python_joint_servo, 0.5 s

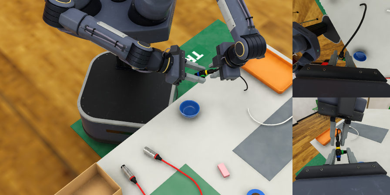R joints -23 82 48 54 -10 36 -57, 438 384 121, -17 87 -47, 99 13 -11, 35. L joints 28 35 -5 63 0 100 80, 423 423 130, -28 -43 -86, 88 24 -41, 25. Torso joints 430. Camera 1423 429 1284, -59 -14 -79, -18 98 -4
right.servo_j([-0.409, 1.436, 0.832, 0.951, -0.180, 0.622, -0.987])
right.gripper.move(0.035)
left.servo_j([0.488, 0.609, -0.093, 1.100, -0.006, 1.745, 1.389])
left.gripper.move(0.025)
torso.move(0.430)

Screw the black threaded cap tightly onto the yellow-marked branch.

right.gripper.move(0.019)
left.servo_j([0.490, 0.599, -0.091, 1.113, -0.004, 1.727, 1.382])
left.gripper.move(0.000)
